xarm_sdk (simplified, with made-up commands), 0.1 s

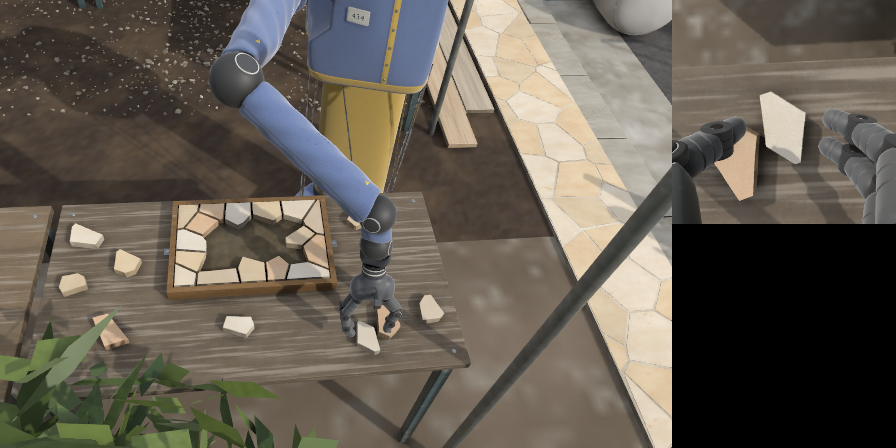R 898 99 76, 32 9 -94, 15 -99 -4, 74, tips 0 -49 177, 15 47 178, -15 47 178. Base. Camera 1590 -15 1369, -62 -1 -79, -12 99 9
arm.set_servo_cartesian([897.7, 99.2, 76.3, -177.4, -19.2, 7.5])
arm.set_gripper_position(410)
arm.move_thumb(0.0, -48.8, 176.7)
arm.move_index(15.2, 47.1, 178.1)
arm.move_middle(-15.2, 47.3, 178.2)
base.move(0.0, 0.0, 0.0)

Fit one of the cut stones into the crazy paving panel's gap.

arm.set_servo_cartesian([897.5, 100.0, 58.2, -177.3, -19.2, 6.5])
arm.set_gripper_position(356)
arm.move_thumb(0.0, -43.8, 176.7)
arm.move_index(15.2, 42.1, 178.1)
arm.move_middle(-15.2, 42.3, 178.2)
